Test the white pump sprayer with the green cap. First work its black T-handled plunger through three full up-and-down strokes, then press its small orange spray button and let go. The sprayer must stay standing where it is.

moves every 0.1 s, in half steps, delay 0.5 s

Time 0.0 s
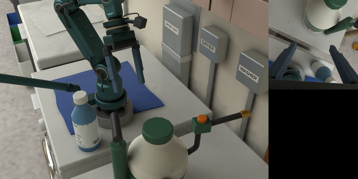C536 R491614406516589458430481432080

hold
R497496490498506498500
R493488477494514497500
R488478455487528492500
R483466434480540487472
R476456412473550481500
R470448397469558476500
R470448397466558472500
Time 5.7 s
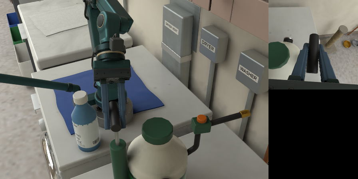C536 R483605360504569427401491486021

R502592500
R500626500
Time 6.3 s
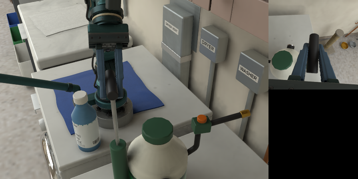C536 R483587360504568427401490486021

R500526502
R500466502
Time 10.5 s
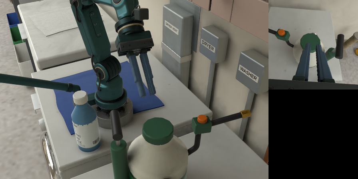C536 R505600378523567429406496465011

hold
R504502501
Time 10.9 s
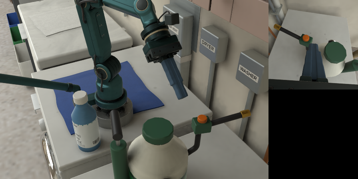C536 R524604380535565432411499454000

hold
R513508476
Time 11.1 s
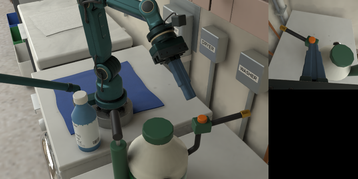C536 R528605380537564433412500452000

R524514456
R531520445
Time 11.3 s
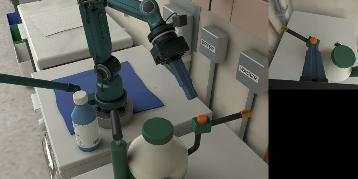C536 R528605380538564433413500451000

R528520450
R518522465
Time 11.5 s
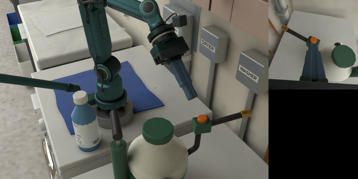C536 R528605380538564433413500451000

R510526481
R503528492
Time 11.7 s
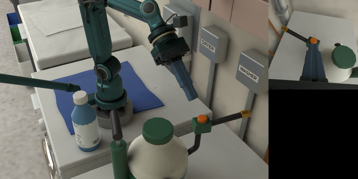C536 R529605379538564433413500451000

R502528498
hold
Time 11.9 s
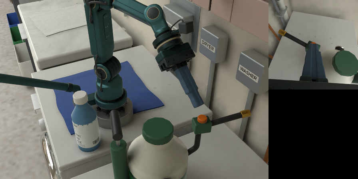C536 R532607374538564433413500451000

R500512502
hold
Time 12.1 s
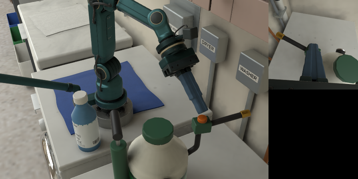C536 R533609371538564433413500451000

hold
hold
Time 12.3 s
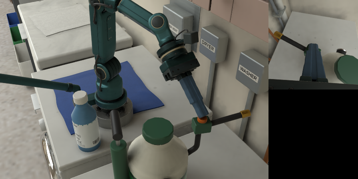C536 R533611371538564433413500451000

hold
R496488501
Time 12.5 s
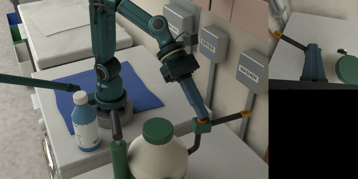C536 R534612371539563433413500451000

R491468509502500502540
R479452537
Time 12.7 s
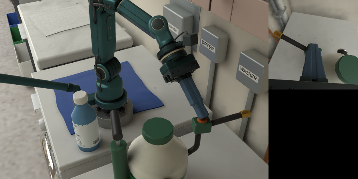C536 R534612371539563432413500451000

R463448570500500502540
R448458598500500502540
R440470607500500500534
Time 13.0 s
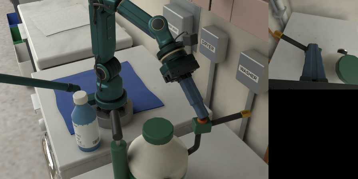C536 R534612371539563432413500451000

R446482592502500500500
R458492566
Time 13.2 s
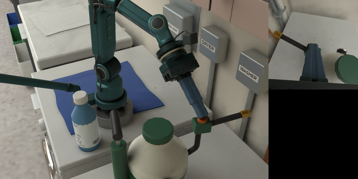C536 R533610371538563433413500451006

R475498538
hold
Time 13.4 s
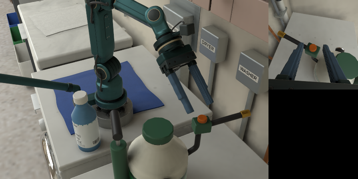C536 R531606375538563433413500451046

R495500507
hold
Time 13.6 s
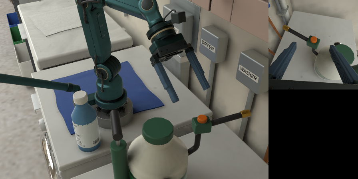C536 R527603384538563433413500451080

hold
hold
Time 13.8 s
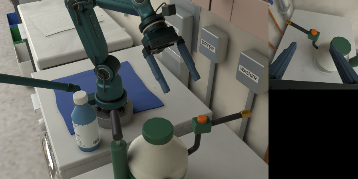C536 R523602390538563433413500451080

hold
hold
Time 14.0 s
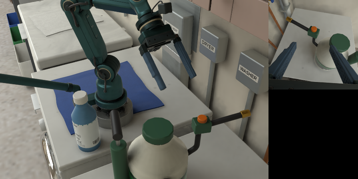C536 R521602392538564433413500451080

hold
hold
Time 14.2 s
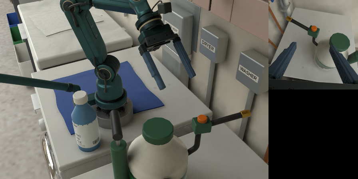C536 R521602393538564433413500451080

hold
hold
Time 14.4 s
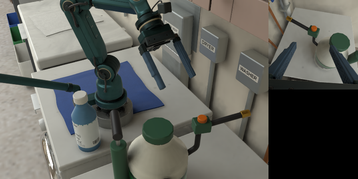C536 R521602393538564433413500451080

hold
hold
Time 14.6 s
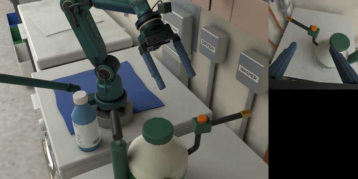C536 R521602393538564433413500451080

hold
hold
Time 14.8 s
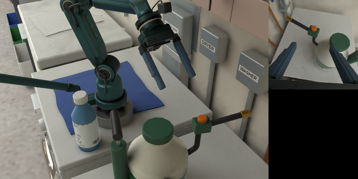C536 R521602393538564433413500451080

done
